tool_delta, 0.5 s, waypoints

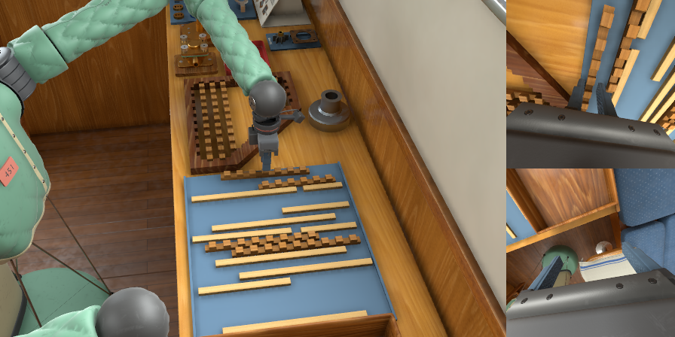R -146 797 329, 0 100 0, 2 0 -100, 110. L 34 974 1016, 0 100 0, 10 0 -100, 23. Base. Camera 1871, 0 70 71, 100 0 0

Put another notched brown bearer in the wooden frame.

R500500500 L500499532
